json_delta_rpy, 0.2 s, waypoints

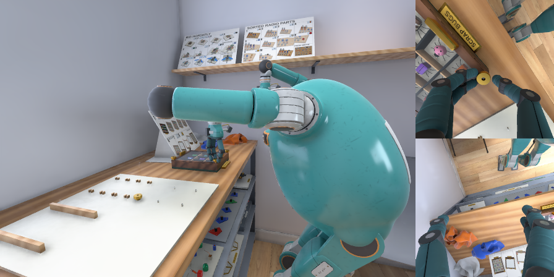R 291 -358 245, 0 0 -100, 0 100 0, 126, tips 0 -75 146, 12 74 147, -12 74 147. L 371 80 62, 0 -1 -100, -85 53 -1, 26, tips 0 22 145, 12 -20 147, -12 -22 147. Base. Camera -43 822 299, 51 -84 -17, -86 -52 -3

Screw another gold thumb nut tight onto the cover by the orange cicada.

{"right": {"position": {"x": 0.1, "y": 0.1, "z": 0.1}}, "left": {"position": {"x": -0.5, "y": -1.4, "z": 0.0}, "rotation": {"roll": -0.1, "pitch": 0.5, "yaw": 26.5}, "grip": 0.22, "thumb": {"thumb_x": 0.0, "thumb_y": 0.3, "thumb_z": 0.0}, "index": {"index_x": 0.0, "index_y": -1.9, "index_z": 0.0}, "middle": {"middle_x": 0.0, "middle_y": -0.2, "middle_z": 0.0}}, "base": {"forward": 0.3, "left": -0.4, "turn_left": 0.0}}
